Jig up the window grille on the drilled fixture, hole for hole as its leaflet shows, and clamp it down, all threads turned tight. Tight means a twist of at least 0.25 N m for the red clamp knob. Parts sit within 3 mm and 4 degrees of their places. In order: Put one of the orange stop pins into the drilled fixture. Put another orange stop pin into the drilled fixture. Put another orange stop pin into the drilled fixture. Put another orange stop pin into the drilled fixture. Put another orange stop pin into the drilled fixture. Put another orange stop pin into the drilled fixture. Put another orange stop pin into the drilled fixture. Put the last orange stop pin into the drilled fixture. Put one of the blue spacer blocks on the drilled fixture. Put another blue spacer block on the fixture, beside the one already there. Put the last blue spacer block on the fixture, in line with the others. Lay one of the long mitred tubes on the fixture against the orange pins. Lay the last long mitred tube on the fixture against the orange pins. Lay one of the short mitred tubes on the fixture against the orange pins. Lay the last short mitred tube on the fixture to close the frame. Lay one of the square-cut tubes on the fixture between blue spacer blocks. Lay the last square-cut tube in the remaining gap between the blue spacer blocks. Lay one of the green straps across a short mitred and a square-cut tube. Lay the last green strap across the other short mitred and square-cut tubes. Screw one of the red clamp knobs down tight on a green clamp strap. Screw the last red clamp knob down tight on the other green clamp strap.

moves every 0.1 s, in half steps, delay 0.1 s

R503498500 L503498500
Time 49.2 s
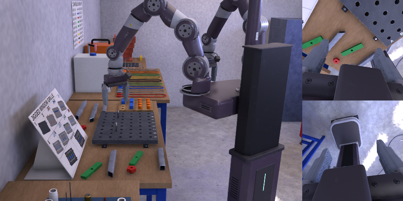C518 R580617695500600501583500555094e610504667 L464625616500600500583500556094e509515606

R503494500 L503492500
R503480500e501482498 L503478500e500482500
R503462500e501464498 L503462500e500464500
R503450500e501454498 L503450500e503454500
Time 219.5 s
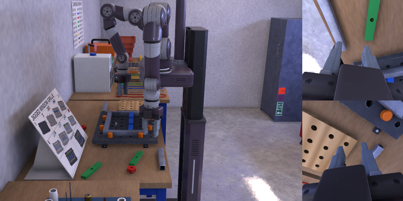C518 R462652746499600499419499442035e447527754 L509656596499600500404499529043e511530596

R502500588503576500500 L544552518500450497500
R505500588502576501500 L529552511500468497500
R507500588500574500500 L514538505
R510500587501574498500 L504522501498496499500
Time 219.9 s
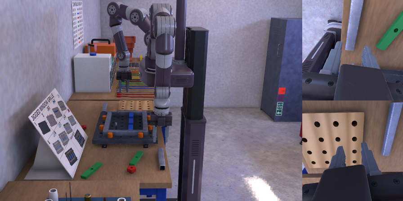C518 R462652765499600500400499493035e456525773 L517666599499600500400499498043e518540592

R515500588501576498500
R515502583503572500500
R518504573503562500500
R514506555501548498500
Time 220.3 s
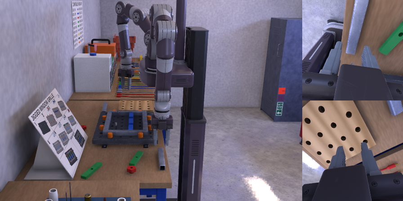C518 R465652781499600500408499539035e464525783 L517668599500600500400500497043e518541592

R508510536501530498500
R504510518501516498500
R501504506502506501500
L500500500
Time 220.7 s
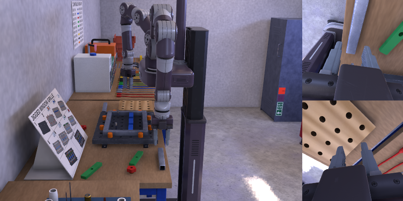C518 R467654789500600500420500560035e468527789 L517668599500600499400500497043e518541592

hold
hold
hold
hold
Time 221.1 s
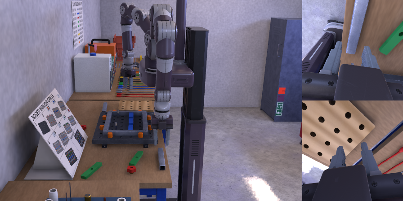C518 R467654789499600501421499561035e469527789 L517668599500600499400500497043e518542592

R498500499 L500500497
hold
L500500497
hold
R500498500
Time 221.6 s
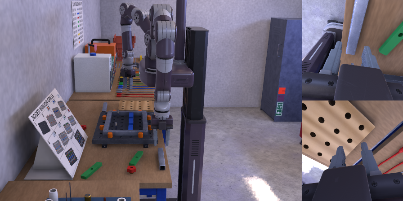C518 R466654789499600501421499561035e468527789 L517668599500600499400500497043e518542592

L500500497
L499500484
L499502467
L500514446
L500524433
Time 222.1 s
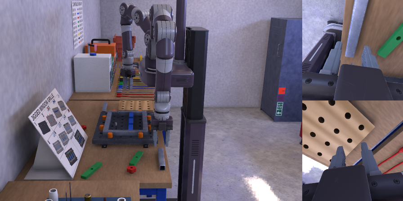C518 R466654789499600501421499561035e468527789 L517669595500600500400500497043e517542591

L501532448
L500536473
L500536490
L501530498
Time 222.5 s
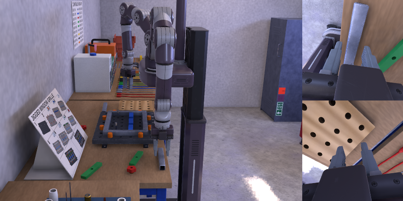C518 R466654789499600501421499561035e469527789 L517675585500600500400500497043e517548587

L502524501
L499520502
L500512500
hold
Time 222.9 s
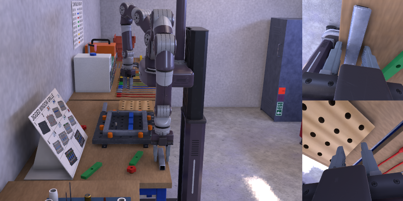C518 R466654789499600501421499561035e468527789 L517681585500600500400500497043e517554585

hold
hold
L499500502500500500460
L500500500500500500460
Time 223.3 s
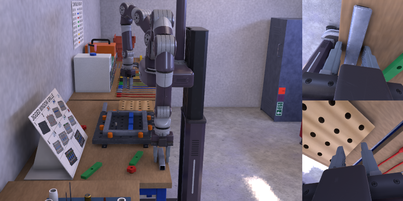C518 R466654789499600501421499561035e468527789 L517682585500600500400500497040e517555585

L500498500500500500474
hold
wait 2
L500484500500502500500
L494466501
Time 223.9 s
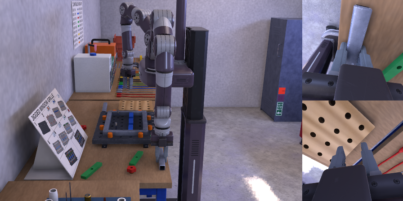C518 R466654789499600501421499561035e468527789 L517682585500600500400500497025e517555585

L477442508500510500500
L457428518500518500500
L436430530502526501500
L424444539502534501500
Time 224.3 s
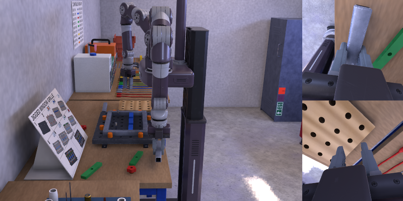C518 R466654789499600501421499561035e468527789 L512671586500600499400500504025e512544588

L417456545502540501500
L415464551502544501500
L419474559502546501500
L422480569502548501500
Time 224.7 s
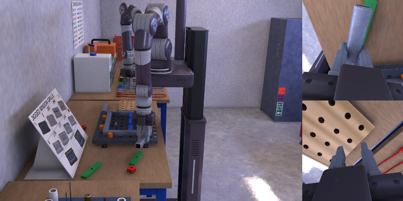C518 R466654789499600501421499561035e468527789 L495661595501600499405501531025e495534597

L429486577502550501500
L437488583503552502500
L446492590503552502500
L455496591503552502500
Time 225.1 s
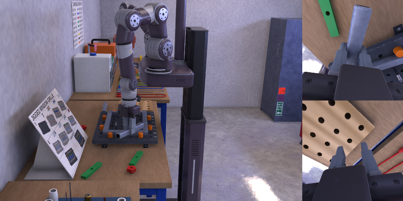C518 R466654789499600501421499561035e468527789 L477658614501600499425501567025e475531616

L466498597503552502500
L475498601503552502500
L486498604503550502500
L494498602503546500500
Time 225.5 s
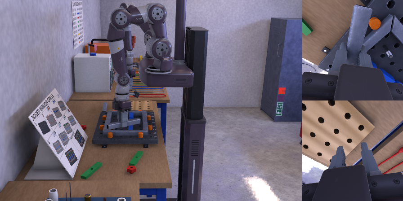C518 R466654789499600501421499561035e468527789 L470658635500600499455501589025e467531639

L501502603503546500500
L506508599504544501500
L510516584504536501500
L511524566503526500500
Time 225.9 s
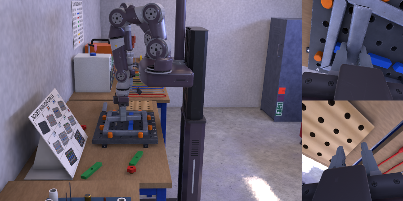C518 R466654790499600501421499561035e468527789 L469659654499600499483501598025e468532656

L510526537503516500500
L505522516503508500500
L502510501
L501502498
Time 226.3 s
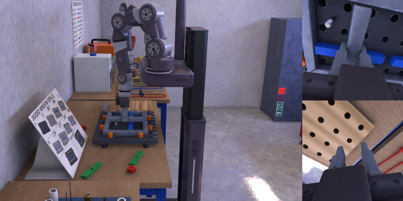C518 R466654790499600501421499561035e468527789 L471664664499600500495500600025e469537665

L501498498
hold
hold
L501500498
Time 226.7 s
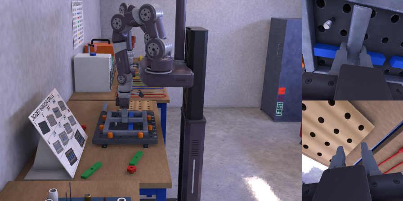C518 R466654790499600501421499561035e468527789 L471665664499600500496500600025e469538665

L501504498
L501508498
L501508498
L503506500
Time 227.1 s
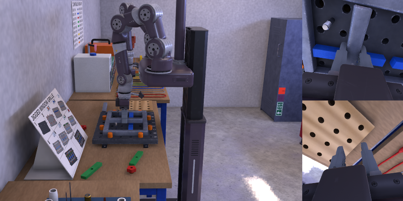C518 R466654789499600501421499561035e468527789 L470666664499600500496500600025e469539665

L504508498
L502508497
L501508498
L501506498
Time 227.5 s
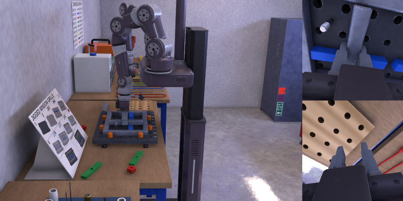C518 R466654790499600501421499561035e468527789 L471669664499600500496500600025e468542666

L502506497
L501506498
L503508500
L503508500
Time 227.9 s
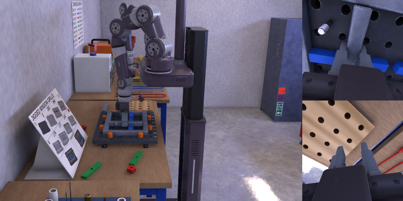C518 R466654789499600501421499561035e468527789 L470671664499600500496500600025e467544666

L501508498
L501506498
L502504497
hold
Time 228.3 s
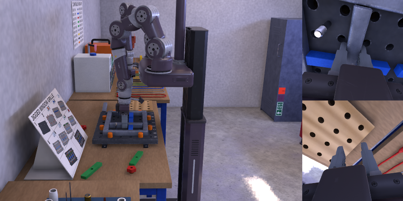C518 R466654789499600501421499561035e468527789 L471673664499600500496500600025e467546667

L501500498
hold
hold
L501498498
hold
R501498498
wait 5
L501498498500500500510
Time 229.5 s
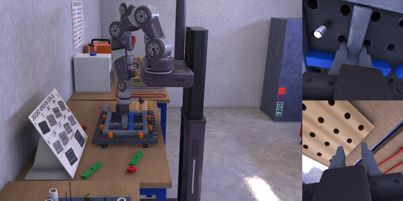C518 R466654790499600501421499561035e468527789 L471673664500600500496500600025e467547666

hold
hold
hold
R498498496500498500508 L501496498
R487498491500492500500 L501482498
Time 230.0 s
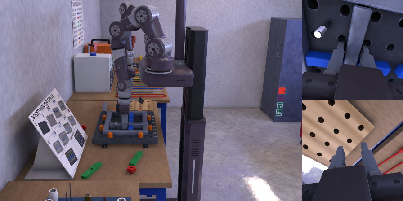C518 R466654789499600501421499561035e468527789 L471673664500600500496500600035e467546667

R471498486500482500500 L499464494
R445498474500468500500 L490440483
R423500463500456500500 L482424464
R412504457500448500500 L467434436
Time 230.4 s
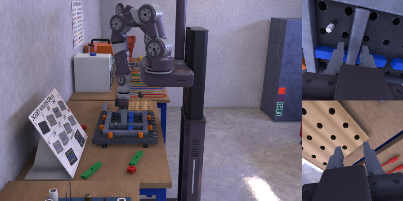C518 R457654785499600500411499546043e463527784 L469663662499600500496500600035e468539664

R409510458502446501500 L459456415
R410522461502448501500e469512472 L460474403e473476408
R418536462502452501500 L466484398e469484407
R440548470500464500500 L477492393e480494406
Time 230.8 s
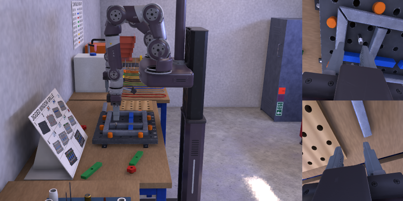C518 R438658777500600501400500509043e451531772 L461655643500600501496499600035e465528646

R460548480499476502500 L486496391
R483540490499488502500e482530497 L500498388e526504410
R496524495500496503500e490526500 L512498390e530502415
R501512498e497512500 L524498391
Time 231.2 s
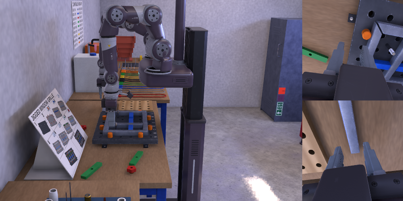C518 R430667773500600500400500494043e444541768 L459654620500600501496499600035e465527625

Re499506502 L528498389
L538496391
L546494397
L548496411
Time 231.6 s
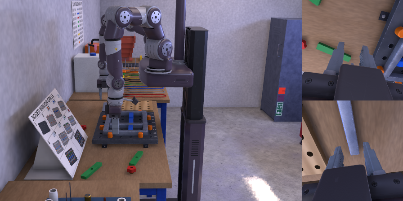C518 R430668773499600500400499493043e443542768 L467654598499600501496499600035e470528604

L543496428
L534496448
R502498501 L521496468
L509496484
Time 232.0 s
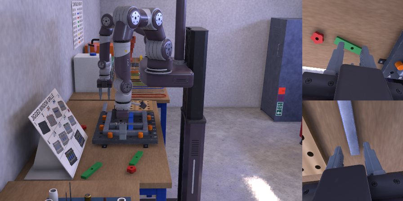C518 R430668772499600501400499494043e443542768 L475654585499600501496499600035e479528592

hold
hold
hold
hold
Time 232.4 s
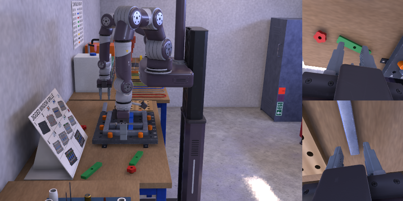C518 R430668773499600501400499494043e443542768 L476654584500600500496500600035e481528591

hold
R503498500
R504498501
hold
hold
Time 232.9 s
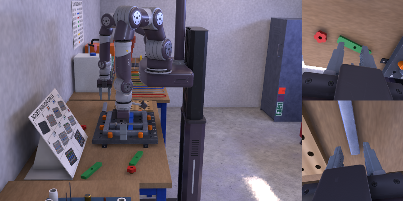C518 R430668773499600501400499493043e443542768 L476654584500600500496500600035e481527592

R501498498
R502500484
R504502468
R504512448e473510465
R504524434500498500500e466520455
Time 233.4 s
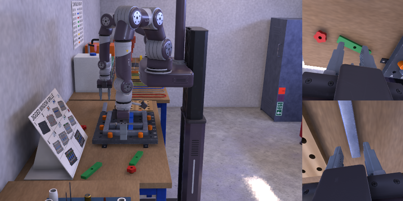C518 R430668768499600500400499493043e441543764 L476654584500600500496500600035e481527591

R504534448
R503540472
R502536491
R503530500
